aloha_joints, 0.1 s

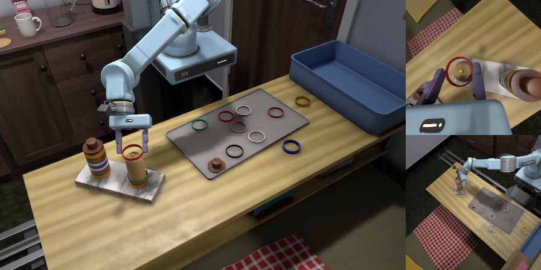R joints 10 60 -58 94 104 55 69, 593 -450 149, 67 -36 -65, -48 -88 0, 54. Torso joints 541. Base. Camera 1245 -585 775, -64 37 -68, 51 86 -2
[0.166, 1.048, -1.007, 1.644, 1.808, 0.962, 1.212, 0.76, 0.541, 0.000, 0.000, 0.000]

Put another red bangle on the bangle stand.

[0.168, 1.055, -1.004, 1.645, 1.818, 0.963, 1.204, 0.69, 0.541, 0.000, 0.000, 0.000]
